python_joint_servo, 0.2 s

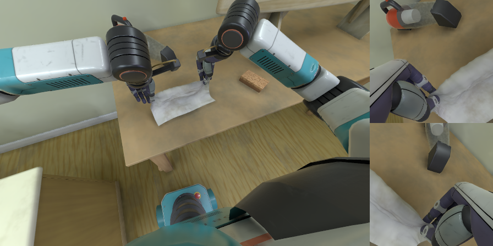R joints 43 50 -37 126 48 -94 42, 465 -189 86, -18 -3 -98, 97 16 -18, 0, tips 16 37 121, 22 50 120, 5 46 122, -12 48 119, -28 62 108. L joints 84 30 -89 125 53 -99 102, 430 19 85, -18 -2 -98, -97 -16 18, 0, tips 18 -49 120, 21 -62 123, 4 -46 122, -12 -50 120, -28 -52 107. Torso joints 319. Camera 127 -17 445, 44 -12 -89, -27 -96 0
right.servo_j([0.748, 0.865, -0.642, 2.204, 0.844, -1.645, 0.734])
right.gripper.move(0.000)
right.move_thumb(0.016, 0.037, 0.121)
right.move_index(0.022, 0.050, 0.120)
right.move_middle(0.005, 0.046, 0.122)
right.move_ring(-0.012, 0.048, 0.119)
right.move_little(-0.028, 0.062, 0.108)
left.servo_j([1.470, 0.516, -1.556, 2.187, 0.916, -1.723, 1.788])
left.gripper.move(0.000)
left.move_thumb(0.018, -0.049, 0.120)
left.move_index(0.021, -0.062, 0.123)
left.move_middle(0.004, -0.046, 0.122)
left.move_ring(-0.012, -0.050, 0.120)
left.move_little(-0.028, -0.052, 0.107)
torso.move(0.319)

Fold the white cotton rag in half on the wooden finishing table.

right.servo_j([0.763, 0.811, -0.683, 2.099, 0.800, -1.609, 0.690])
right.move_thumb(0.020, 0.071, 0.101)
right.move_index(0.019, 0.030, 0.109)
right.move_middle(0.005, 0.036, 0.116)
right.move_ring(-0.012, 0.047, 0.119)
left.servo_j([1.441, 0.533, -1.567, 2.104, 0.887, -1.641, 1.720])
left.move_thumb(0.021, -0.077, 0.100)
left.move_index(0.020, -0.042, 0.116)
left.move_middle(0.006, -0.036, 0.117)
left.move_little(-0.028, -0.051, 0.107)
